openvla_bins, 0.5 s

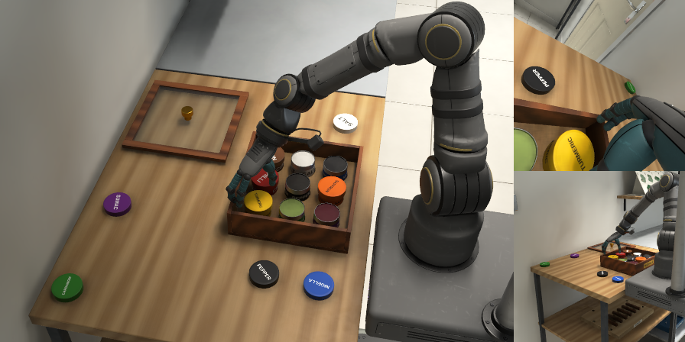R -4 41 1330, 1 70 71, -79 44 -42, 74, tips 13 -4 104, 18 82 106, 3 81 105. Base. Camera 1887, -1 -70 -72

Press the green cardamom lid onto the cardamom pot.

63 150 105 110 177 169 240 128 129 128 128 127 128 128 128 128 128 128 128
